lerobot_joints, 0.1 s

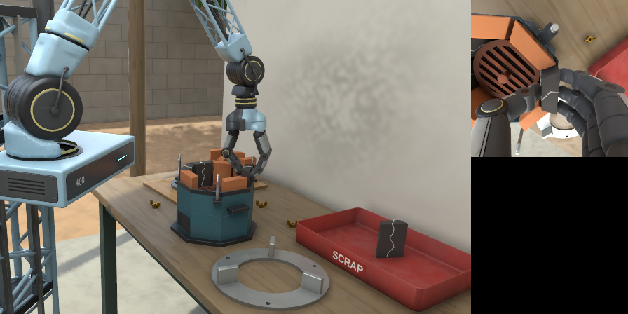R joints -51 24 -8 124 0 30 43, 463 359 200, 8 0 -100, 100 0 8, 20, tips 0 -22 175, 30 21 177, 0 21 177, -30 21 177. Torso joints 480. Base. Camera 679 -915 576, -19 95 -26, 98 21 5
{"j1.pos": -50.6, "j2.pos": 23.7, "j3.pos": -8.4, "j4.pos": 123.8, "j5.pos": 0.4, "j6.pos": 29.6, "j7.pos": 42.5, "grip.pos": 13, "thumb_x.pos": 0.0, "thumb_y.pos": -22.4, "thumb_z.pos": 174.5, "index_x.pos": 30.3, "index_y.pos": 20.8, "index_z.pos": 177.4, "middle_x.pos": 0.0, "middle_y.pos": 20.9, "middle_z.pos": 177.3, "ring_x.pos": -30.3, "ring_y.pos": 21.0, "ring_z.pos": 177.2, "t1.pos": 479.9, "forward.pos": 0.0, "left.pos": 0.0, "turn_left.pos": 0.0}

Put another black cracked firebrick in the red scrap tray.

{"j1.pos": -51.0, "j2.pos": 19.2, "j3.pos": -8.9, "j4.pos": 122.6, "j5.pos": -0.5, "j6.pos": 35.3, "j7.pos": 42.9, "grip.pos": 4, "thumb_x.pos": 0.0, "thumb_y.pos": 0.3, "thumb_z.pos": 165.1, "index_x.pos": 30.3, "index_y.pos": 8.0, "index_z.pos": 173.2, "middle_x.pos": 0.0, "middle_y.pos": 8.2, "middle_z.pos": 173.0, "ring_x.pos": -30.3, "ring_y.pos": 8.3, "ring_z.pos": 173.0, "t1.pos": 480.0, "forward.pos": 0.0, "left.pos": 0.0, "turn_left.pos": 0.0}
